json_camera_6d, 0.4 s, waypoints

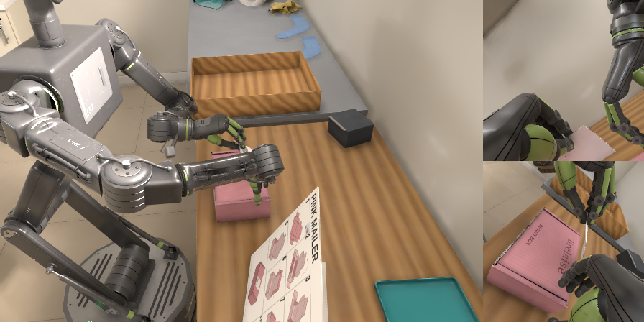R 40 85 1071, 2 77 64, -4 -64 77, 44, tips 15 18 124, 21 77 126, 4 76 125, -13 77 122, -27 79 109. L -6 -44 1114, 72 49 48, -68 59 42, 0, tips 15 -43 125, 22 -53 126, 4 -53 125, -12 -47 121, -27 -50 109. Base. Camera 1639, -3 -78 -62
{"right": {"position": [0.040, 0.085, 1.071], "rotation": [-0.999, 0.041, -0.012, -0.035, -0.640, 0.768], "gripper": 0.044, "thumb": [0.015, 0.018, 0.124], "index": [0.021, 0.077, 0.126], "middle": [0.004, 0.076, 0.125], "ring": [-0.013, 0.077, 0.122], "little": [-0.027, 0.079, 0.109]}, "left": {"position": [-0.006, -0.044, 1.114], "rotation": [0.078, 0.636, -0.768, -0.684, 0.594, 0.423], "gripper": 0.000, "thumb": [0.015, -0.043, 0.125], "index": [0.022, -0.053, 0.126], "middle": [0.004, -0.053, 0.125], "ring": [-0.012, -0.047, 0.121], "little": [-0.027, -0.050, 0.109]}, "base": [0.000, 0.000, 0.000]}

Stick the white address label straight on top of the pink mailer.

{"right": {"position": [0.040, 0.080, 1.082], "rotation": [-0.999, 0.042, -0.012, -0.036, -0.639, 0.768], "gripper": 0.044, "thumb": [0.015, 0.018, 0.124], "index": [0.021, 0.077, 0.126], "middle": [0.004, 0.077, 0.125], "ring": [-0.013, 0.077, 0.122], "little": [-0.027, 0.079, 0.109]}, "left": {"position": [-0.012, -0.018, 1.135], "rotation": [0.078, 0.636, -0.768, -0.684, 0.594, 0.423], "gripper": 0.000, "thumb": [0.015, -0.056, 0.120], "index": [0.020, -0.044, 0.123], "middle": [0.004, -0.046, 0.122], "ring": [-0.012, -0.047, 0.121], "little": [-0.027, -0.050, 0.109]}, "base": [0.000, 0.000, 0.000]}
